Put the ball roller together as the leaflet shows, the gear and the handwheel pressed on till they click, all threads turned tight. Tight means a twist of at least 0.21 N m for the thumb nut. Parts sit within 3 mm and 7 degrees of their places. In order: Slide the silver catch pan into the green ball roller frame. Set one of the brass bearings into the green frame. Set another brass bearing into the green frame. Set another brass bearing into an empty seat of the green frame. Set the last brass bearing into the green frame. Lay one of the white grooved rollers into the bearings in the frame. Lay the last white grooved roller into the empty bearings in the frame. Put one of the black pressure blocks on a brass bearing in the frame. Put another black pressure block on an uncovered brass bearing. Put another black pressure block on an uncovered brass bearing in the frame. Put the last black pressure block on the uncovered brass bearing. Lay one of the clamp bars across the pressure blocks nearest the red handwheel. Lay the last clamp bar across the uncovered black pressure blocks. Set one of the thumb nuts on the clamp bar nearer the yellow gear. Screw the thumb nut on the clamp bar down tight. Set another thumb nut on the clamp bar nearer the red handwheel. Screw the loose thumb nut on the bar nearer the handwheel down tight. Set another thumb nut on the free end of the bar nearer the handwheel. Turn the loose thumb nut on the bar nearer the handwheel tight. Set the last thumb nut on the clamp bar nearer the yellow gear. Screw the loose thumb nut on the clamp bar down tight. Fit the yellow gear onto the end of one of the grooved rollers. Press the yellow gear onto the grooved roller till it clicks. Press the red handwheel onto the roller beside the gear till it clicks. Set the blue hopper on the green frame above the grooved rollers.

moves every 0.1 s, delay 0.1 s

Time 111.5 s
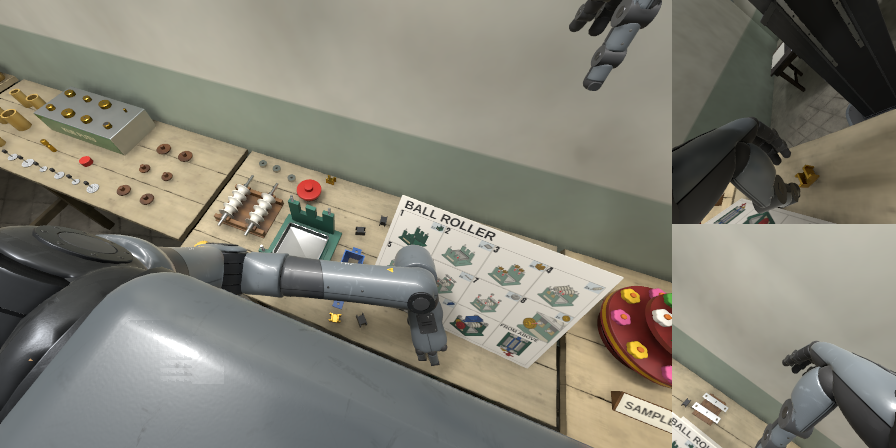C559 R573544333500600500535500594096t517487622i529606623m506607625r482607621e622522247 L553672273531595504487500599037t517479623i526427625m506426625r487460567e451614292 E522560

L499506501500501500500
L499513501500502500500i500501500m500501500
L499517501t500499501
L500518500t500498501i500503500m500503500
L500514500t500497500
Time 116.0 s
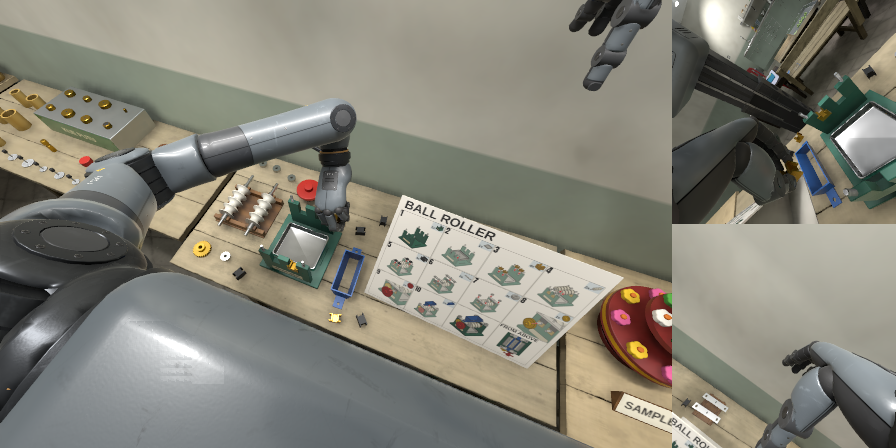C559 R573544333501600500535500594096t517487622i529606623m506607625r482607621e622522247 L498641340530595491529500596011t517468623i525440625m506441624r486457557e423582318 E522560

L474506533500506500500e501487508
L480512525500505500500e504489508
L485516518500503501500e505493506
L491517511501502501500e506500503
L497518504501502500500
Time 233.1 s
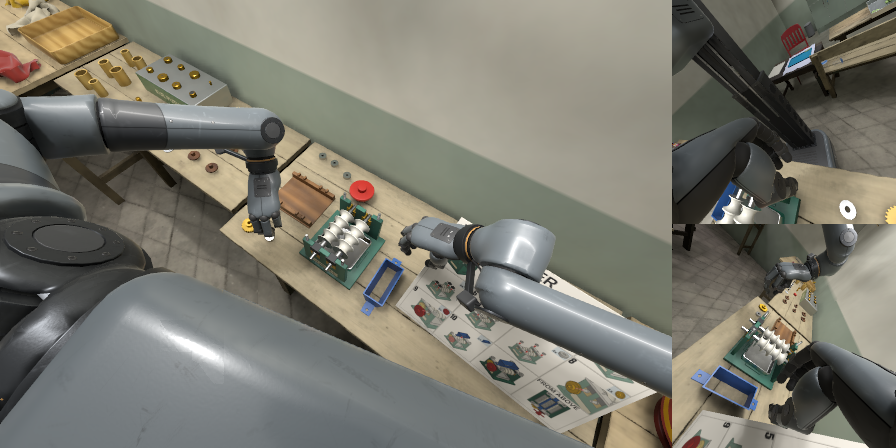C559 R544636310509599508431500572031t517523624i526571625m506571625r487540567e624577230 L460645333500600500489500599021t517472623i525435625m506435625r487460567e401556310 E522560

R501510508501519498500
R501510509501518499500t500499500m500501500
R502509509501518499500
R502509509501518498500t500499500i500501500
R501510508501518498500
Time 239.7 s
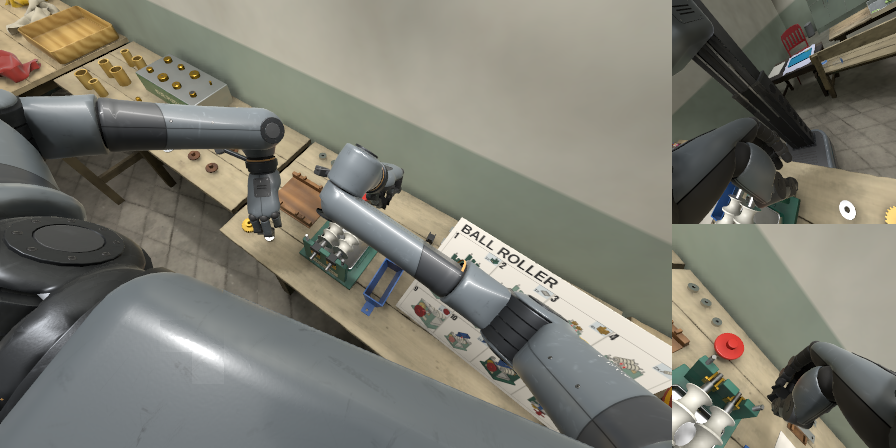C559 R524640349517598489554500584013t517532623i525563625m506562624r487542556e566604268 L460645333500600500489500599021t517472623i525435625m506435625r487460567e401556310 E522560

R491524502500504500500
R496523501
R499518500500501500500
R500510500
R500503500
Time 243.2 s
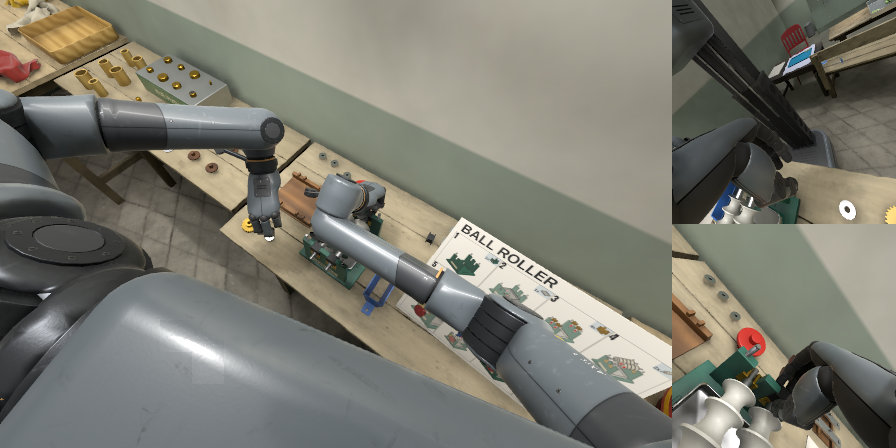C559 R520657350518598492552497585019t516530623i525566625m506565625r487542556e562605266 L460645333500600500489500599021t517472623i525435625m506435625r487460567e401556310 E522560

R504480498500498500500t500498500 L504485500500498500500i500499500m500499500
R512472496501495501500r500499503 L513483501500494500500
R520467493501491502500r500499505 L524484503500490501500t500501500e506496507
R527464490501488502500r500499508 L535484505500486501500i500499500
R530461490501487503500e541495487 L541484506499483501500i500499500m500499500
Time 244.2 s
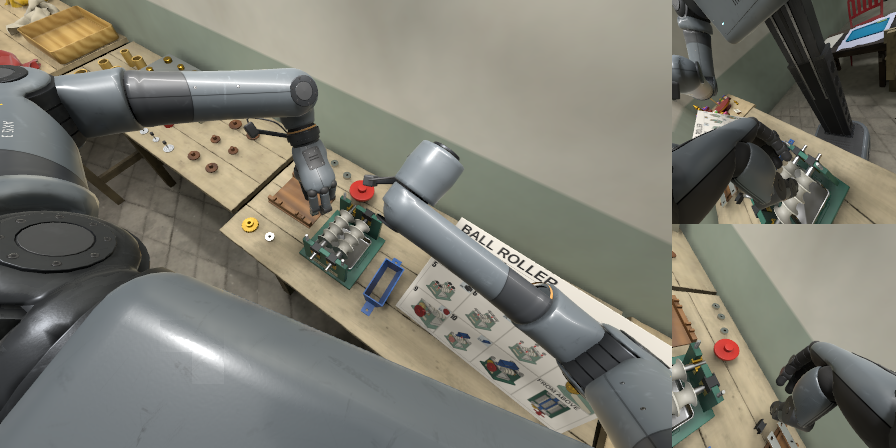C559 R547620341511599501515498599021t517528623i525566625m506565625r487540566e596601254 L496628339496600497441500581025t517474623i525432625m506432625r487460567e411557320 E522560

R538478487499488503500 L545495507499483500500t500501500i500499500m500499500
R539485486499488503500 L545501507499482500500t500501500
R540491485500489503500 L545506507500482501500t500501500i500499500m500499500e525509512
R541498485499489502500 L543511506500482501500t500501500e524509510
R542504485499488502500 L542515507500482500500t500502500i500499500m500499500e524512508
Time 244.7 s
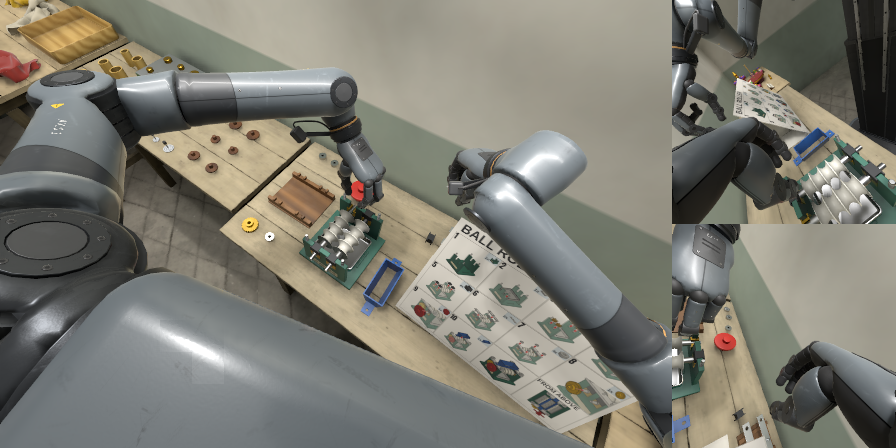C559 R566615334506600501495499600021t517528623i525566625m506565625r487540567e611596236 L518630343495600494419500559027t517475623i526431625m506431625r487460567e424563326 E522560

R543510484499487503500 L540520507499482500500e524514506
R543515485499487503500 L539524506499482500500i500499500m500499500
R541519486499488503500 L537527506500482500500
R536519487499490502500 L535529506500483500500t500501500i500499500m500499500
R527515490499493501500 L533531505500483499500
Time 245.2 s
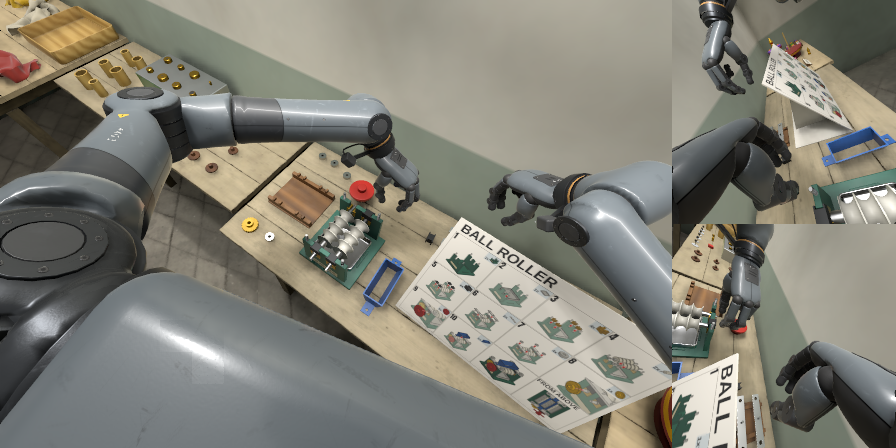C559 R589623327501600501472500596021t517528623i525566625m506565625r487540567e618588217 L539642346497599490404500529030t517476623i526430625m506430625r487460567e439571329 E522560

R517510494 L533532506500482499500t500501500i500499500m500499500
R508505497500499500500 L532532506500482500500i500499500
L532533505500482500500t500501500i500499500m500499500
L532533505499482500500i500499500e531517492
L532531506500482499500t500501500i500499500m500499500e531516490
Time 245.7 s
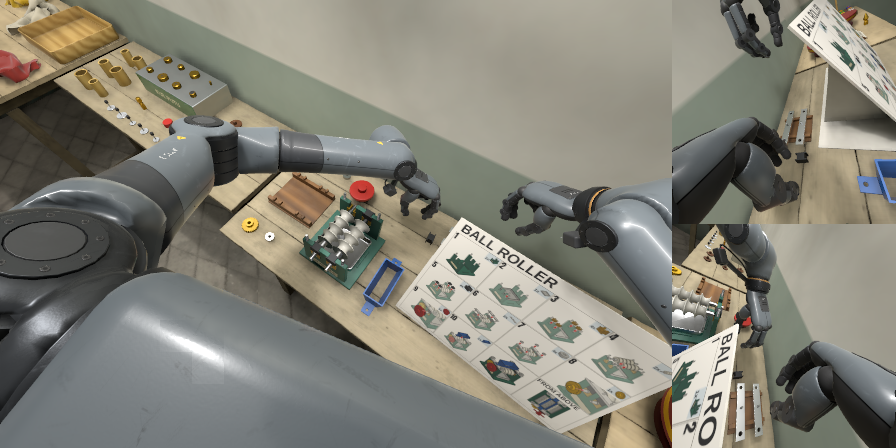C559 R594625325500600500469500595021t517528623i525566625m506565625r487540567e619586214 L558660349500599486400499496032t516477623i526429625m506429625r487460567e455581326 E522560

L528528505500484499500
L521526503500487500500
L512522503501492500500
L504517501501496499500
L500511501
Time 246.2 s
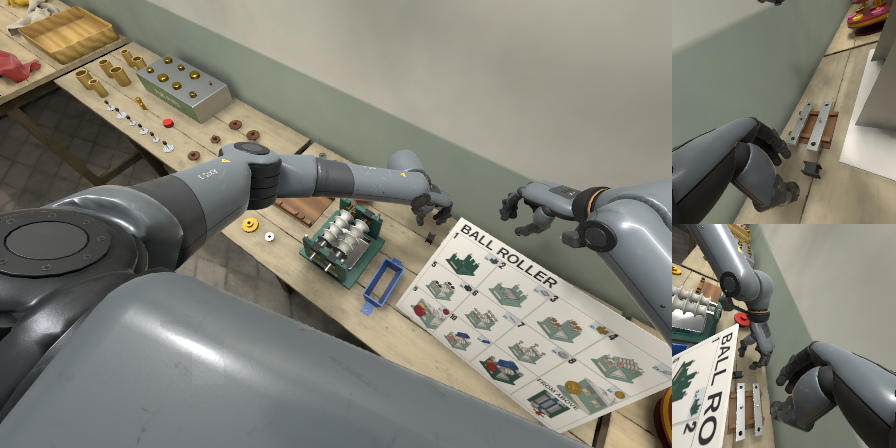C559 R593626325500600500469500595021t517528623i525566625m506565625r487540567e619586215 L568673351504599486403500475034t516478623i526428625m506428625r487460567e467588321 E522560

hold
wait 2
R500500500
hold
hold
L500508499
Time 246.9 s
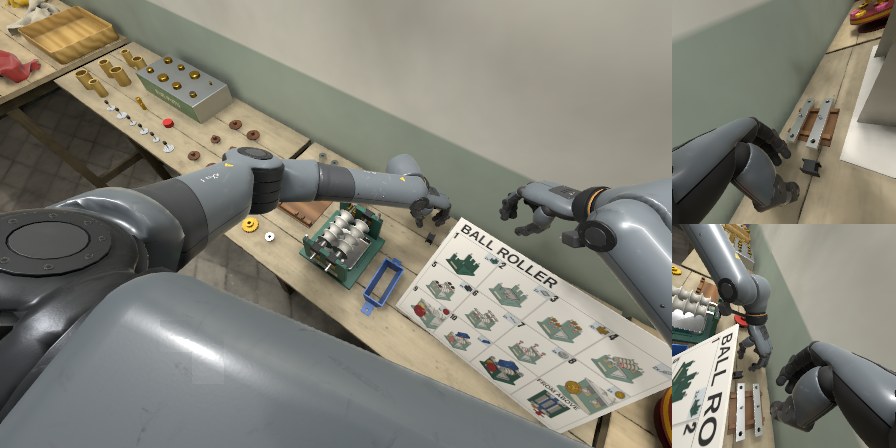C559 R593626325500600500469500595021t517528623i525566625m506565625r487540567e619586215 L568673351504599486403500475034t516478623i526428625m506428625r487460567e468588320 E522560

L500517498500500501500
L500520498
L500518498
L498513495
L496507492
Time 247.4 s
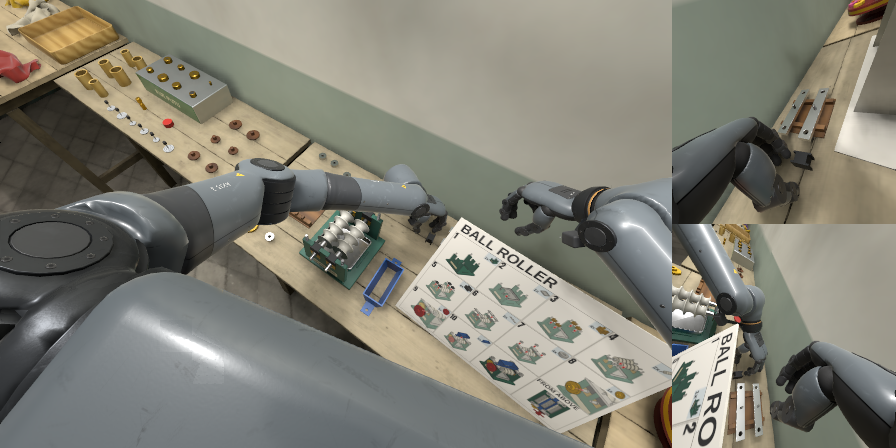C559 R593626325500600500469500595021t517528623i525566625m506565625r487540567e619586215 L567682349503599486403499475034t516478623i526428625m506428625r487460567e472592317 E522560

L494502491
L494500491
L494501491
L494500490
L494500490
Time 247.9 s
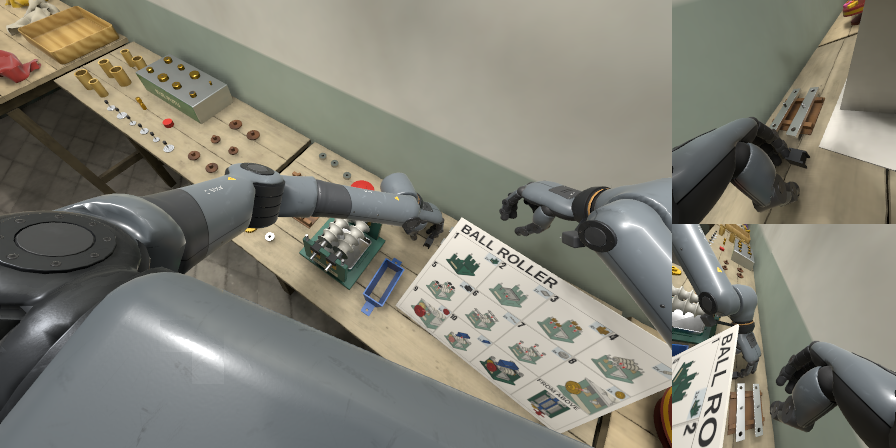C559 R593626325500600500469500595021t517528623i525566625m506565625r487540567e619586215 L564683344503599486403500475034t516478623i526428625m506428625r487460567e466594317 E522560

L494500490e490501502
L494500492
L496499493
L498500497
L500499500
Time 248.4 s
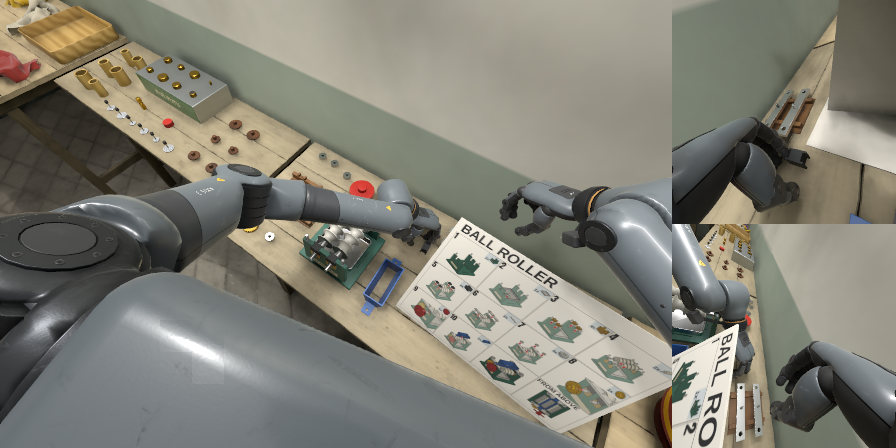C559 R594625325500600500469500595021t517528623i525566625m506565625r487540567e619586215 L562683341503599486403500475034t516478623i526428625m506428625r487460567e462594317 E522560

L502495502
L502492502
L501488502
L500486501
L500487501
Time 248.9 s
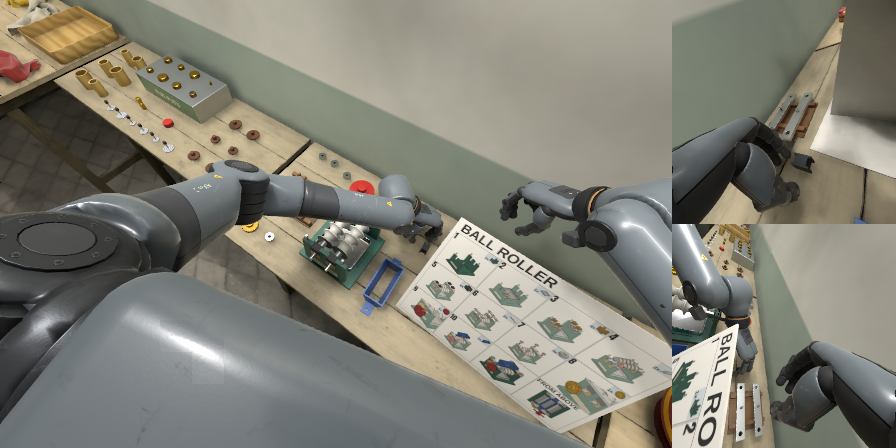C559 R593626325500600500469500595021t517528623i525566625m506565625r487540567e619586215 L563678341503599486403500475034t516478623i526428625m506428625r487460567e460593319 E522560

L500491500
L500495500
hold
hold
hold
L500493499
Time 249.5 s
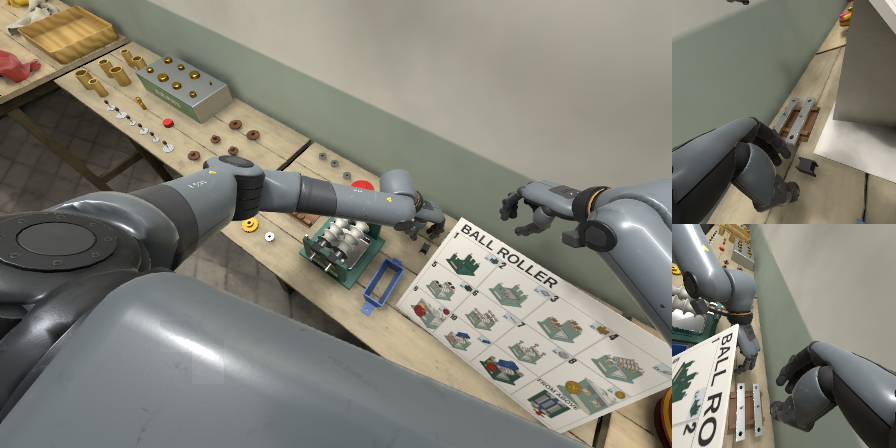C559 R593626325500600500469500595021t517528623i525566625m506565625r487540567e619586215 L563675342503599486403500476034t516478623i526428625m506428625r487460567e459592319 E522560

L500487499501501500500
L501489498503506500500
L501494497504511501500
L501496497505513501500
L502496496506515501500t500501501i500499500m500499500
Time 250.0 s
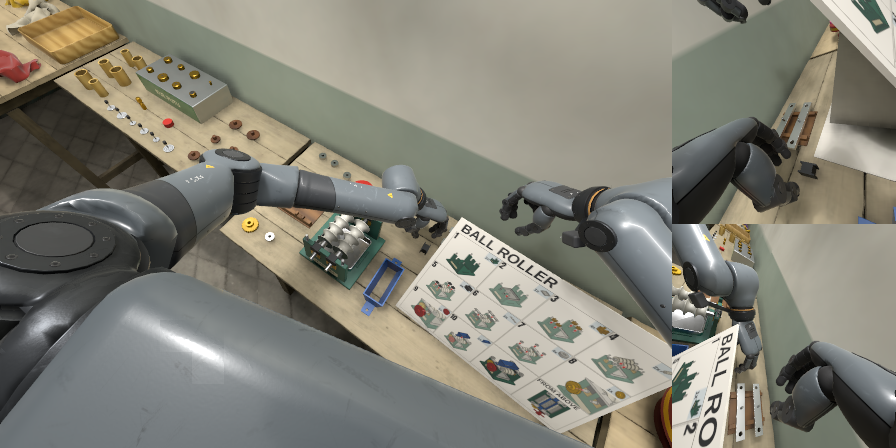C559 R593626325500600500469500595021t517528623i525566625m506565625r487540567e619586215 L563671341501600492401500489034t516478623i526428625m506428625r487460567e459588322 E522560

L502497495507516500500
L502497494506516500500t500501500
L502497494506515499500e506489506
L502498494506515499500
L501499495506515499500
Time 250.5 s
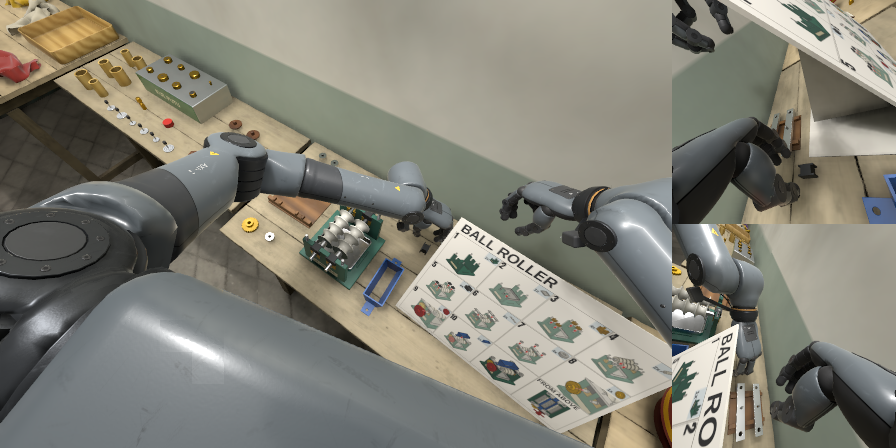C559 R593626325500600500469500595021t517528623i525566625m506565625r487540567e619586215 L564669338501600503401500516036t516479624i526427625m506427625r487460567e462583325 E522560

L501499494506516499500
L502499494506516498500
L502500494506515497500t501501500i500499500m500499500
L501501495505515497500
L501502496505514498500
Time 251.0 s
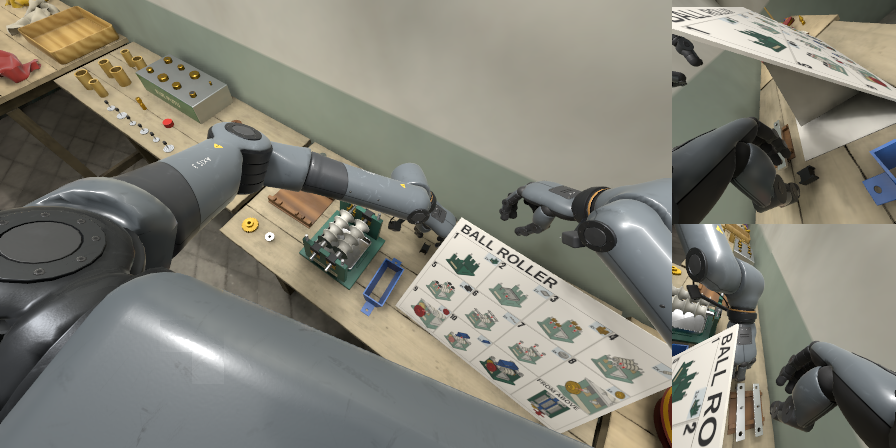C559 R593626325500600500469500595021t517528623i525566625m506565625r487540567e619586215 L566669335508599515411500546037t517480623i526426625m506426625r487460567e464581326 E522560

L501506497503509498500
L500509498501504499500
L500506499
L500502500
L499501500
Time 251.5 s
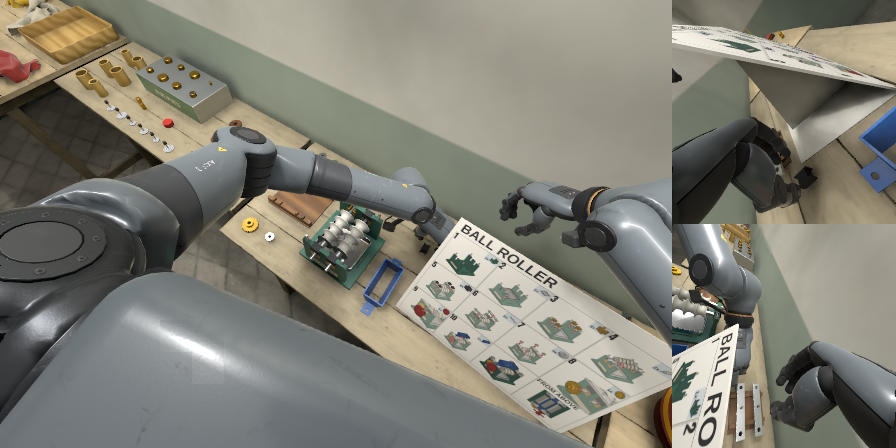C559 R593626325500600500469500595021t517528623i525566625m506565625r487540567e619586215 L566672335511598517416500554038t517480623i526426625m506426625r487460567e465583325 E522560

hold
hold
hold
L501507500
L501515499i500501500m500501500
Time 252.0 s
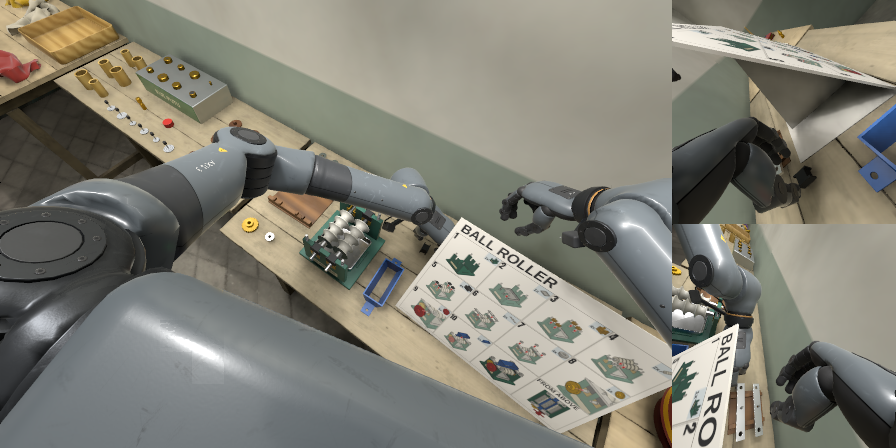C559 R593626325500600500469500595021t517528623i525566625m506565625r487540567e619586215 L566673335511598517416500554038t517480623i526426625m506426625r487460567e465583324 E522560

L501519499t500496499i500503499m500503499
L500519500501500500500t500498500i500503500m500503500
L500514500t500497500i500502500m500502500
L500509500t500491499i500505500m500504499r500500498
L500504500t499500500i500501500m500501500r500500501
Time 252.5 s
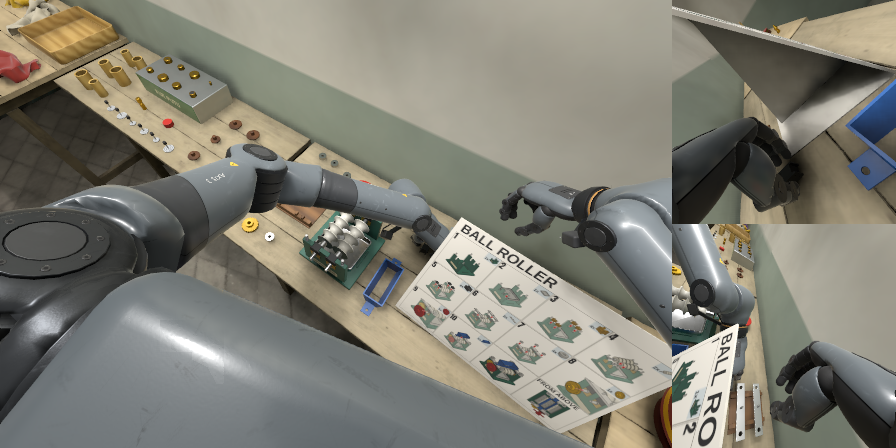C559 R593626325500600500469500595021t517528623i525566625m506565625r487540567e619586215 L566682334511598518416500554027t517474623i526431625m506431624r487460566e469588321 E522560

Lt500493499i500504499m500504499r500500499
L500500500t500503501i500498500m500499501r500500501
Lt500500501i500502500m500502500
Lt500498501i500503501m500504501
Lt500496500m500505500
Lt500495500i500505500m500505500
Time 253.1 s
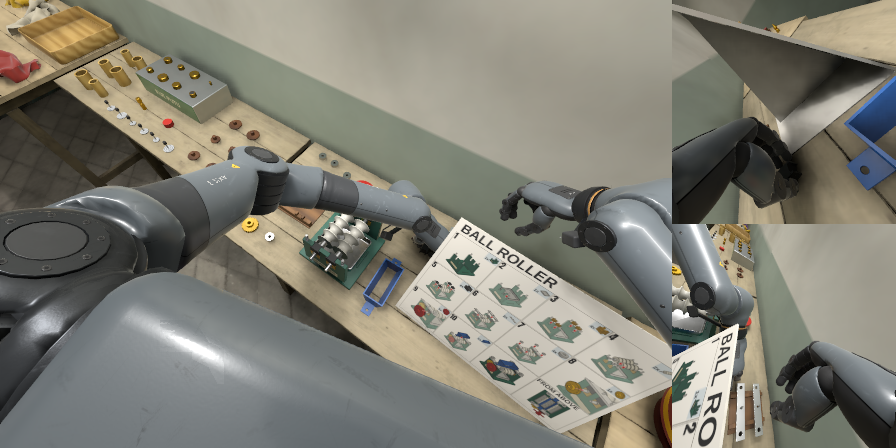C559 R593626325500600500469500595021t517528623i525566625m506565625r487540567e619586215 L566682335511598518416500554020t517471624i525435625m506435625r487460567e469588320 E522560

Lt500495500i499506500m500506500
Li499506500m500505500
Lt500497499i500502499m500502499
Lt501488496i500505498m500504497r500500498
Lt502480493i499508497m500507496r500500497
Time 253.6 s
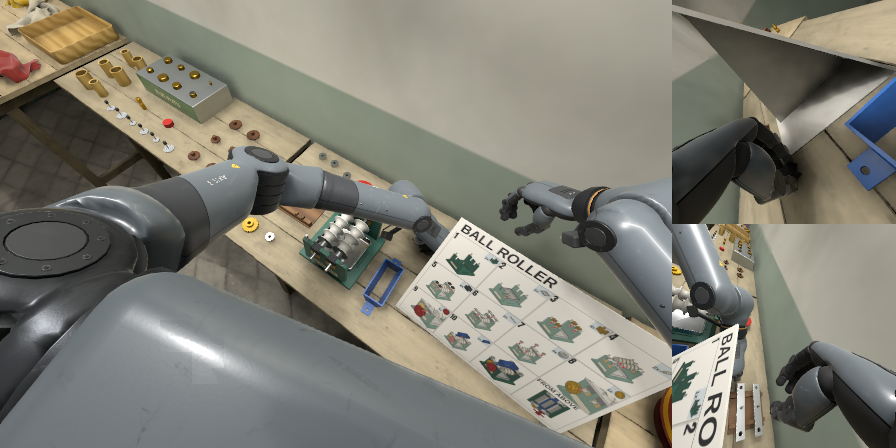C559 R593626325500600500469500595021t517528623i525566625m506565625r487540567e619586215 L566682335511598518416500554015t517469623i525438625m506438624r487460566e469588320 E522560

Lt502479493i499510497m500509496
Lt502480493i499511496m500510496r500500497
Lr500500497
hold
Lr500500497
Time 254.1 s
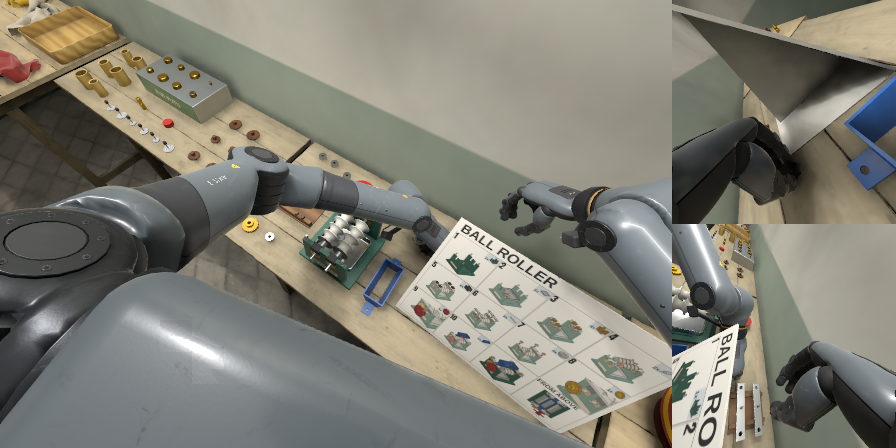C559 R593626325500600500469500595021t517528623i525566625m506565625r487540567e619586215 L566682335511598518416500554014t516468623i525438624m506438624r487460561e469588320 E522560

hold
L500498500
L500490500500499500500t503480493r500499498e496492507
L499480500500496500500
L498473501500490500500
L497469501500485500500r500499498
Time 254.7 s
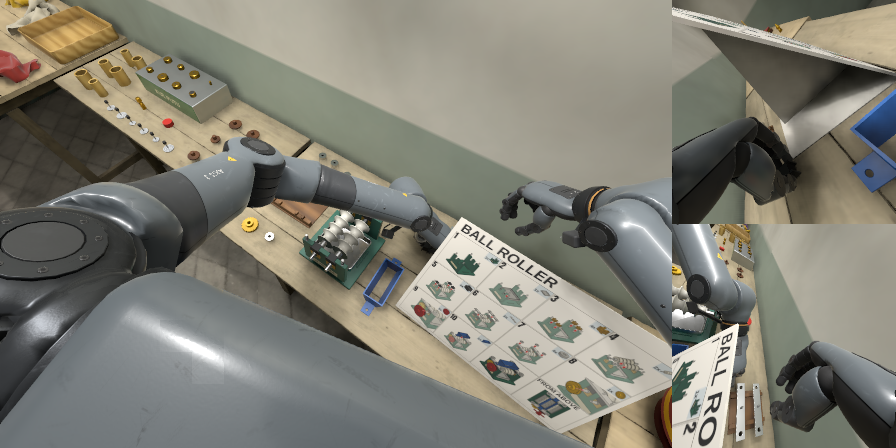C559 R593625325500600500469500595021t517528623i525566625m506565625r487540567e619586215 L566676335510598518413500550014t517468623i525438624m506438624r487459558e464583324 E522560

L494468501500483500500
L492469502500482500500
L490471504500481500500
L487472506500481499500
L483473508500482499500
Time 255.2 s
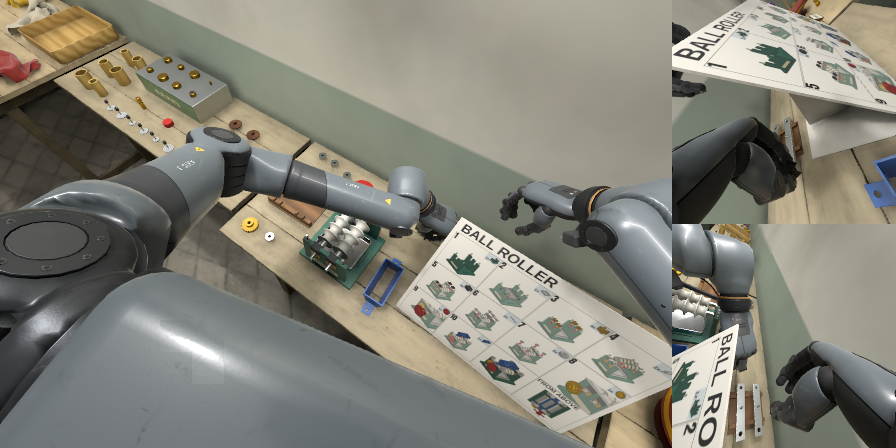C559 R593625325500600500469500595021t517528623i525566625m506565625r487540567e619586215 L562659336504598521402500519014t517468623i525438624m506438624r487458556e450585324 E522560

L481475509500482500500
L479478509500482500500
L477480509500482500500
L476482510500482500500
L475484511500482500500
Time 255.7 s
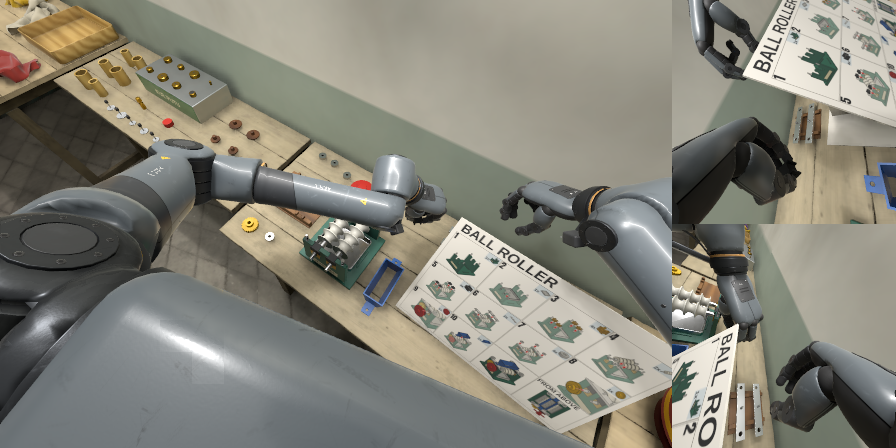C559 R593625325500600500469500595021t517528623i525566625m506565625r487540567e619586215 L550646341497598520401500485014t517468623i525438624m506438624r487458556e438586321 E522560

L473488511500482500500
L472491511500483500500
L471494512500483500500
L471498512500482500500
L471503512500482501500
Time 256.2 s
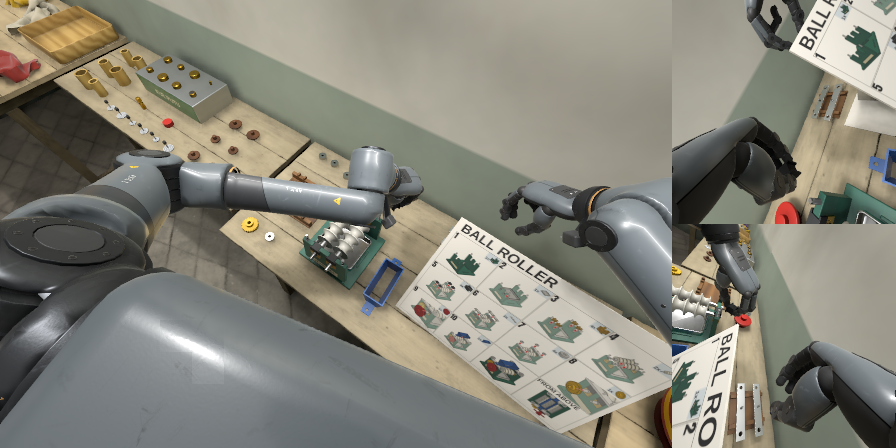C559 R593625325500600500469500595021t517528623i525566625m506565625r487540567e619586215 L534641347491598518412500453014t517468623i525438624m506438624r487458556e427588316 E522560

L471506513501482501500
L472507513501483500500
L473509511500483500500e488502491
L476510510500484500500e491501493
L481510508500487500500
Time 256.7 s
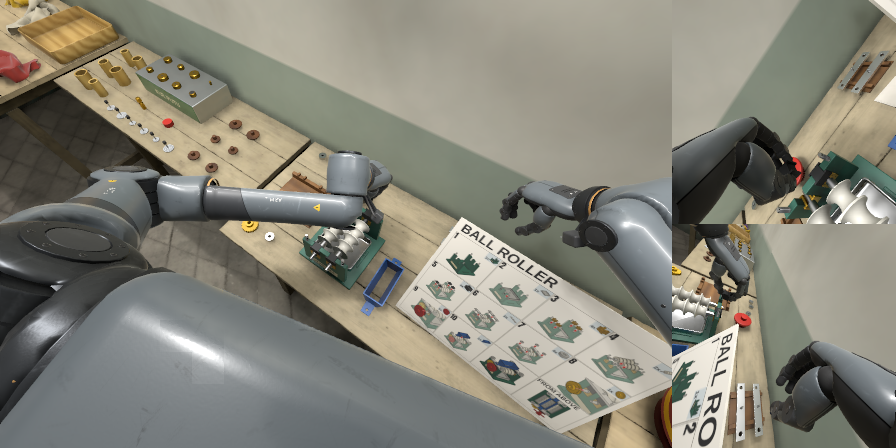C559 R594625325500600500469500595021t517528623i525566625m506565625r487540567e619586215 L519645353485598514432500426014t517468623i525438624m506438624r487458556e420590311 E522560

L488511505500492501500
L494512502
L499508501500499500500
L500503500
hold
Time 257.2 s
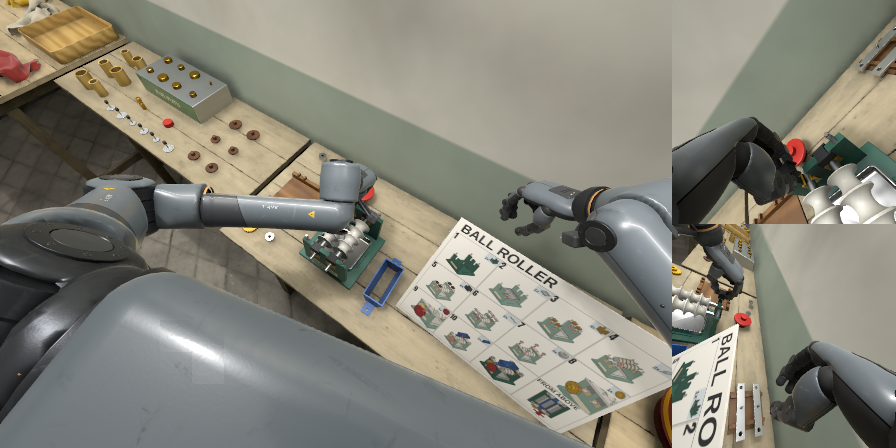C559 R593626325500600500469500595021t517528623i525566625m506565625r487540567e619586215 L514650355483598512441500420014t517468623i525438624m506438624r487458556e419591309 E522560

L500500500
hold
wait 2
L500502500500501500500
L500504500500502500500
L500506500500502500500
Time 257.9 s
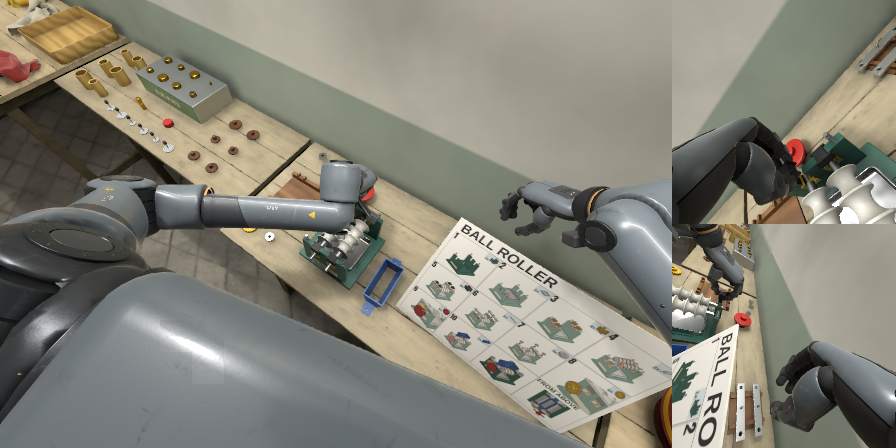C559 R593626325500600500469500595021t517528623i525566625m506565625r487540567e619586215 L514651355484598512439500421014t517468623i525438624m506438624r487458556e419591309 E522560

L500505500
L500503499
L500503499
L500505500
L499506500
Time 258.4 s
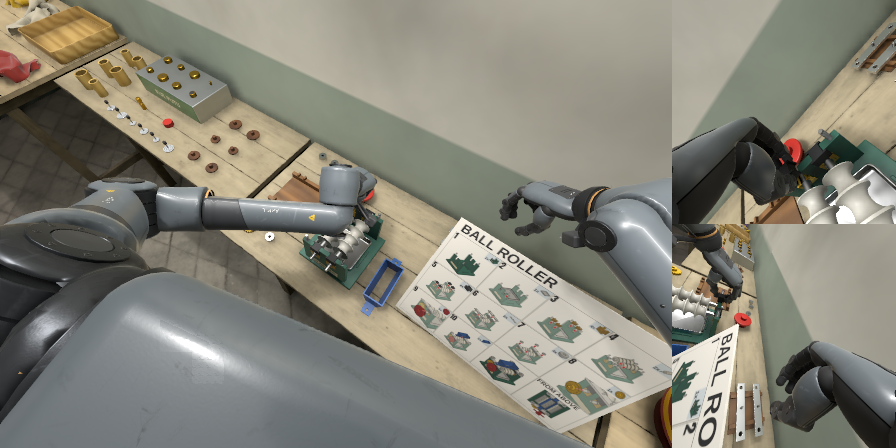C559 R593626325500600500469500595021t517528623i525566625m506565625r487540567e619586215 L514654355484598512439500421014t517468623i525438624m506438624r487458556e420592308 E522560

L499505500
L500505500
L500506500
L500506500
L500505500
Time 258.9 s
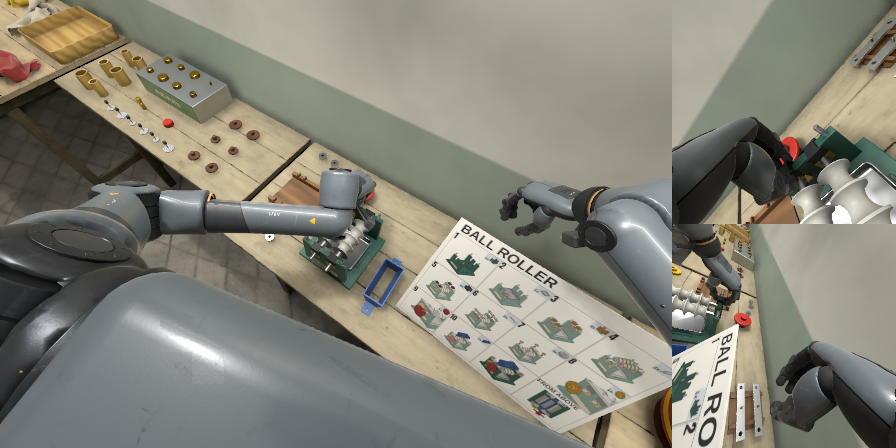C559 R593626325500600500469500595021t517528623i525566625m506565625r487540567e619586215 L514657355484598512439500421014t517468623i525438624m506438624r487458556e420593307 E522560

L500505500
L500504500
L500503500
hold
hold
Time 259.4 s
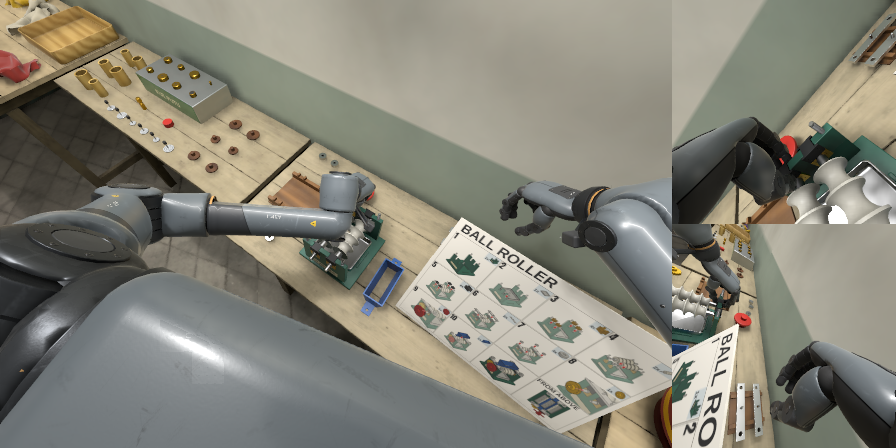C559 R594626325500600500469500595021t517528623i525566625m506565625r487540567e619586215 L514659355484598512439500421014t517468623i525438624m506438624r487458556e421594307 E522560

Lt503485495i499508497m500507497r500499500
L500501500t501495499i500503499m500503499
Lt500501500i500499500m500499500r500501500
L500500500t500501500i500499500r500501500
Lt500501500i500498500m500498500
R500499500 L500498500t500501500m500498500
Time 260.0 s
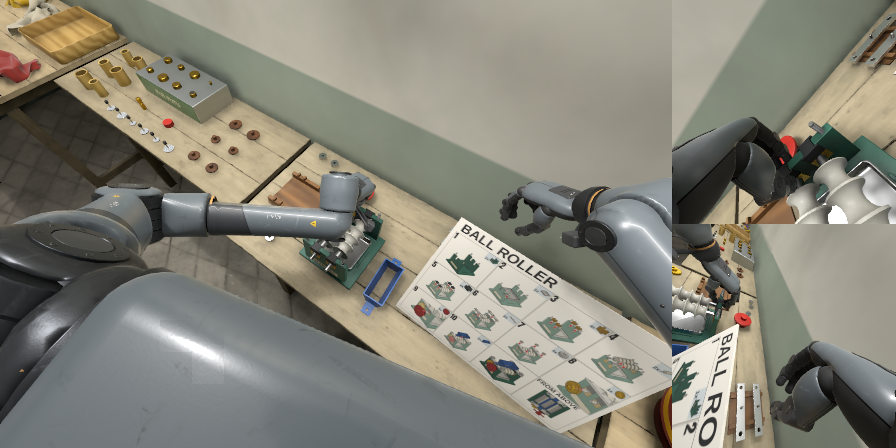C559 R593626325500600500469500595021t517528623i525566625m506565625r487540567e619586215 L514659355484598512439500421018t517470623i525436625m506437624r487458556e421594307 E522560

R500491500 L499491500500501499500t500501500i500499500
R500481500 L497484500499503499500
R499470500 L494480502498509499500t500501500r500500502
R499463500 L490479504498514498500i500499500m500499500r500501505
R500461500 L488480504497516497500r500501505
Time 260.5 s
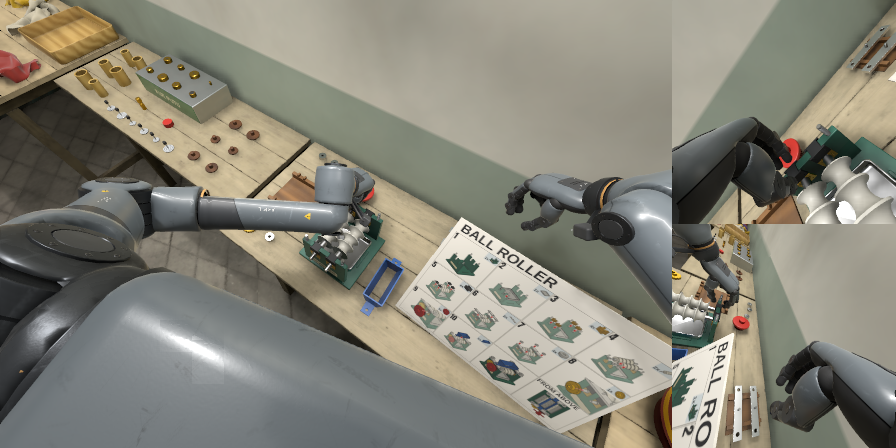C559 R593616325500600501469500595021t517528623i525566625m506565625r487540567e621582216 L512652356487598512431500427020t517471623i525435625m506435625r487458557e414587309 E522560

R499463500 L487481505496516497500r500501506e479465507
R500472500 L486480506496516498500r500500506
R500482500 L486480505496517498500
R501491500 L487480505496517498500
L487481505495516498500r500500501
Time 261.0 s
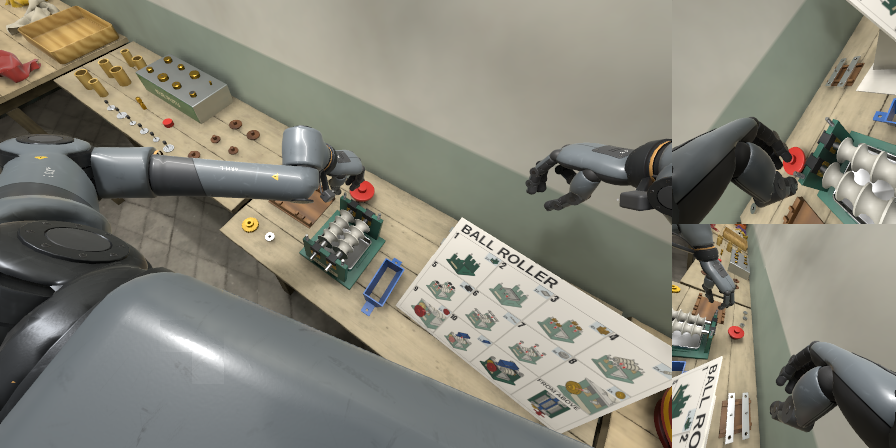C559 R594600325500600500469500595021t517528623i525566625m506565625r487540567e624577219 L505640359496600508411500455021t517472623i525434625m506434625r487459566e405567311 E522560

L487481505495516499500
L486481506495516499500
L487481506495516499500
L488481504495515499500
L490483503497511500500
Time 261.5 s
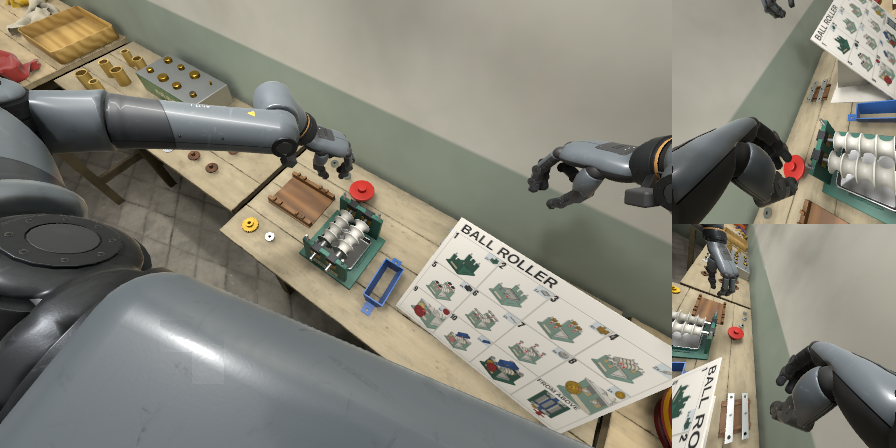C559 R594600325500600500469500595021t517528623i525566625m506565625r487540567e624577219 L498630362500600502402500480021t517472623i525434625m506434625r487459567e403552313 E522560

L492487502498505500500
L495493501499502500500
hold
hold
hold
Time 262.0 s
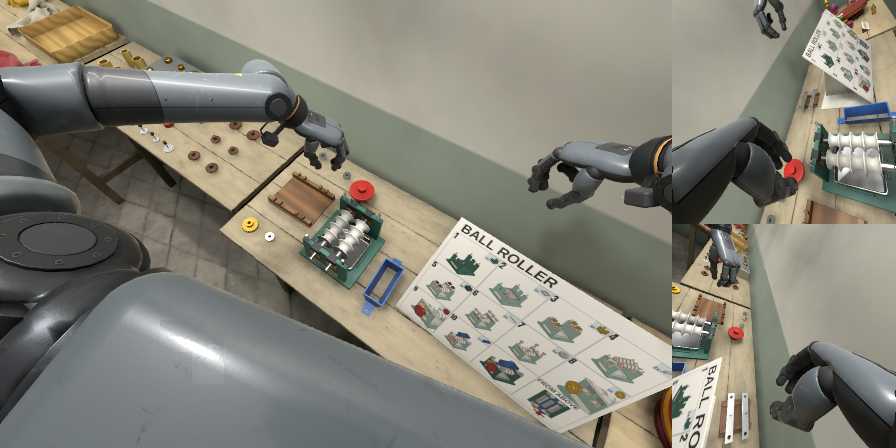C559 R594601325500600500469500595021t517528623i525566625m506565625r487540567e624578219 L495625363500600500401500488021t517472623i525434625m506434625r487459567e402550313 E522560

B500500496
B500500487
B500500472
R501500499 B500500457
R502500498 L503500499 B500500445
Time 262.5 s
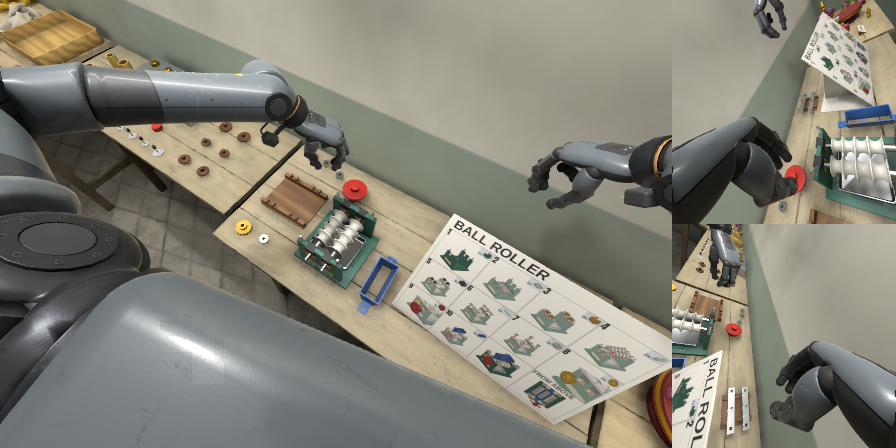C559 R594600325501600500469500595021t517528623i525566625m506565625r487540567e624577221 L496626362500600500401500488021t517472623i525434625m506434625r487459567e401550310 E522560

B500500436
R502500499 B500500431
L500499500 B500500427
B500500427
B500500430
